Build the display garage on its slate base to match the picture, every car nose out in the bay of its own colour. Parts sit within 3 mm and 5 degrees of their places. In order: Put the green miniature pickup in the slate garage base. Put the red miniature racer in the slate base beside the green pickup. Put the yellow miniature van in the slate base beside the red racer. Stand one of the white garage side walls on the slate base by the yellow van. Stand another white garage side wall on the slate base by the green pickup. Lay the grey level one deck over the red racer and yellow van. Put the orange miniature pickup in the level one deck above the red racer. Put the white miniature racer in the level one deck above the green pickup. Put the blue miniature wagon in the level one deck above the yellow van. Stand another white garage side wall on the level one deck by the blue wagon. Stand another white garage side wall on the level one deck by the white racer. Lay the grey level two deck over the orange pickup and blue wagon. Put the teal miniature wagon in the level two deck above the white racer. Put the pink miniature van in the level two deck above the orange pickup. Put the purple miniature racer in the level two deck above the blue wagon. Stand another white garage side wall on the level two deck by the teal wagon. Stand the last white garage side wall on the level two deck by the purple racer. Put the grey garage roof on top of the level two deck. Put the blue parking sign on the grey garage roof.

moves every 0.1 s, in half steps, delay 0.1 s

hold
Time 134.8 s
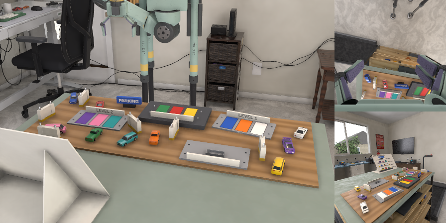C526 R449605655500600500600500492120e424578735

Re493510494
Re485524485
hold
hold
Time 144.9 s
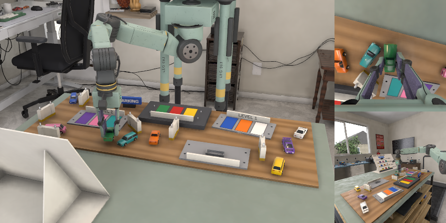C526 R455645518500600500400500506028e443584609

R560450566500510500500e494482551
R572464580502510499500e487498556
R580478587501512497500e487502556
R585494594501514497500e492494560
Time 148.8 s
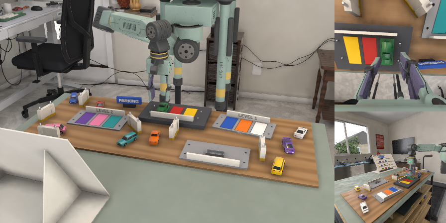C526 R493639566500600500403500524047e439584638

R396500531500482500500
R384504534500482500500e508530588
R378506536501482502500e517512589
R380506535501480502500e518512571
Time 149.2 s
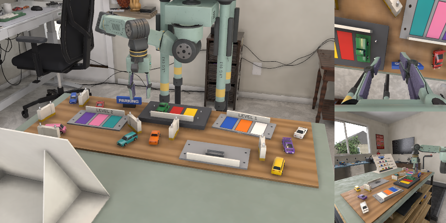C526 R470639573501600500401501512047e439593659

R380506535501480502500e522500565
R382506535501480502500e522494554
R396506531501484502500e514502537
R413508525501486502500e507514525
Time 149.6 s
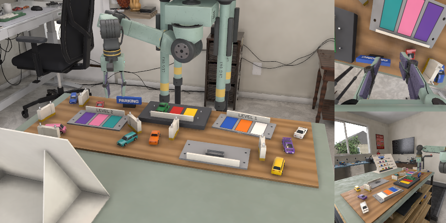C526 R446640580501600500400501498047e443594670

R439508516501490502500
R463506510501494502500
R483502505
hold
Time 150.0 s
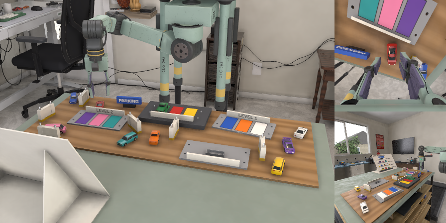C526 R435642583501600500400501492047e443596672

hold
hold
hold
R499512498
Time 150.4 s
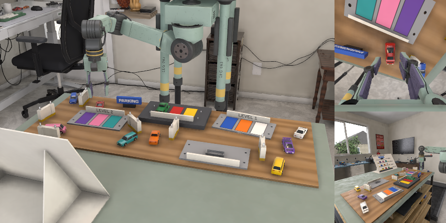C526 R434642583500600500400500492047e443596672

R499524498
R502536499
R500542500
R500540500
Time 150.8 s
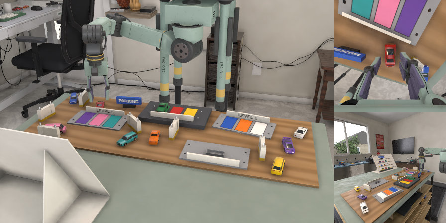C526 R434648583500600500400500491047e443599672

R500532500498500501476
R500518500
R500510500
hold
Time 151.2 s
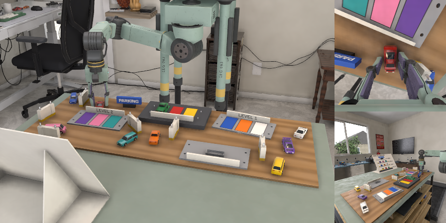C526 R434653583500600500400500491036e443601673

R500500500
hold
hold
R500480500
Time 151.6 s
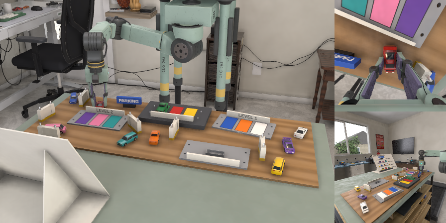C526 R434653583500600500400500491030e443601673

R504460498500500500490
R519442494502502499500
R538438488502506499500
R564446481500510500500
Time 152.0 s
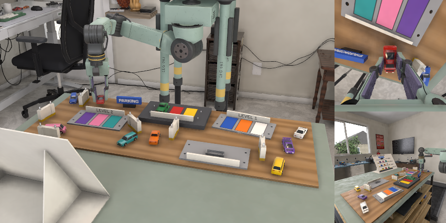C526 R438643582500600500400500493029e443595671

R588462472500512500500
R607480466500514500500
R621492462499518498500
R626500459499520498500
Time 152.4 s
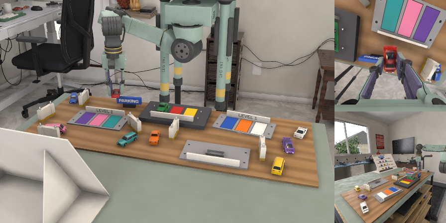C526 R459637576499600500400499504029e442587664

R626500459499518498500
R626500459499518498500e490470413
R628500459499520498500e485486397
R626500459499520498500e483506378
